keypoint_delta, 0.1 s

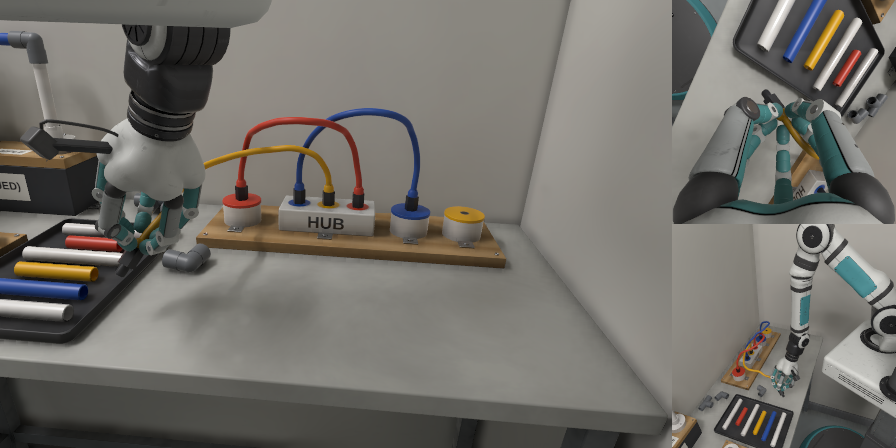R -221 221 469, -34 91 24, 41 -8 91, 18, tips 0 -16 146, 15 -5 147, 12 13 147, -11 13 147, -16 -5 147. Base. Camera 321, 2 39 92, 100 -4 0

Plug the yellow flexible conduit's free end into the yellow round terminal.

R543495495507497528497498499i500500500m488499496r510498496l500500500 B500500500
